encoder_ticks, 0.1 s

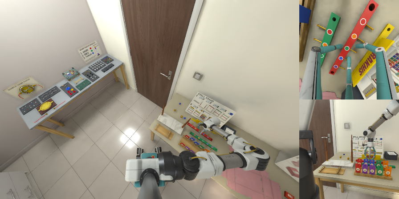R joints 65 90 -106 104 77 -50 60, 333 -602 31, 0 0 -100, 75 -66 0, 50, tips 0 -31 200, 27 16 200, -27 16 200. Torso joints 470. Base. Camera 44 -15 1200, 53 -1 -85, -3 -100 -1
2787,3073,842,3232,2929,1478,2733,50,0,-31,200,27,16,200,-27,16,200,470,0,0,2048

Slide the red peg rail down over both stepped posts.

2771,3057,832,3214,2924,1505,2739,50,0,-31,200,27,16,200,-28,16,200,470,0,0,2048
